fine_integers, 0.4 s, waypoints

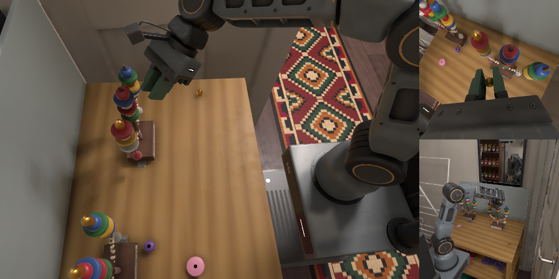R 537 -152 267, 57 42 -71, 59 -81 -1, 17. Base. Camera 478 187 716, -9 -43 -90, -99 9 6
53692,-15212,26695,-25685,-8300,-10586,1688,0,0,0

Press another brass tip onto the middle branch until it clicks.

57032,-17565,30245,-26941,-5967,-11142,0,0,0,0
